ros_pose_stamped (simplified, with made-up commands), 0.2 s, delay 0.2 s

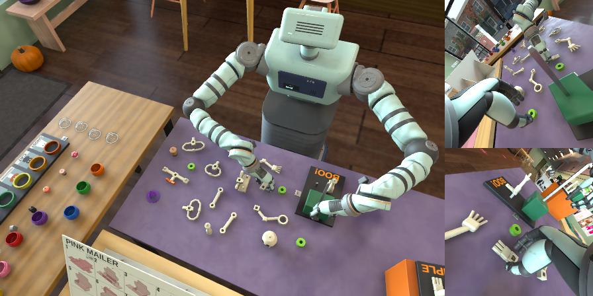R 520 -10 23, 0 -1 -100, 21 98 -1, 28, tips 13 19 105, 18 60 105, 3 60 105. L 617 220 151, 0 0 -100, -34 94 0, 29, tips 13 -19 105, 18 -60 105, 3 -60 106. Base. Camera 1064 135 1098, -49 -28 -82, -41 91 -7
right_pose: {position: {x: 0.5204, y: -0.0100, z: 0.0225}, orientation: {x: 0.105, y: 0.994, z: -0.004, w: 0.002}}
right_gripper: {position: 0.0276}
right_thumb: {thumb_x: 0.0127, thumb_y: 0.0193, thumb_z: 0.1046}
right_index: {index_x: 0.0178, index_y: 0.0596, index_z: 0.1051}
right_middle: {middle_x: 0.0031, middle_y: 0.0595, middle_z: 0.1052}
left_pose: {position: {x: 0.6170, y: 0.2195, z: 0.1506}, orientation: {x: 0.170, y: -0.985, z: -0.001, w: 0.002}}
left_gripper: {position: 0.0289}
left_thumb: {thumb_x: 0.0125, thumb_y: -0.0185, thumb_z: 0.1048}
left_index: {index_x: 0.0180, index_y: -0.0599, index_z: 0.1054}
left_middle: {middle_x: 0.0034, middle_y: -0.0602, middle_z: 0.1055}
base: {forward: 0.0000, left: 0.0000, turn_left: 0.000}

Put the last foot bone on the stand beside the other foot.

right_pose: {position: {x: 0.5204, y: -0.0093, z: 0.0118}, orientation: {x: 0.105, y: 0.994, z: -0.003, w: 0.002}}
right_gripper: {position: 0.0205}
right_thumb: {thumb_x: 0.0133, thumb_y: 0.0249, thumb_z: 0.1034}
right_index: {index_x: 0.0178, index_y: 0.0558, index_z: 0.1045}
right_middle: {middle_x: 0.0031, middle_y: 0.0572, middle_z: 0.1047}
left_pose: {position: {x: 0.6170, y: 0.2196, z: 0.1507}, orientation: {x: 0.170, y: -0.985, z: -0.001, w: 0.002}}
left_gripper: {position: 0.0285}
left_index: {index_x: 0.0182, index_y: -0.0603, index_z: 0.1054}
left_middle: {middle_x: 0.0033, middle_y: -0.0600, middle_z: 0.1055}
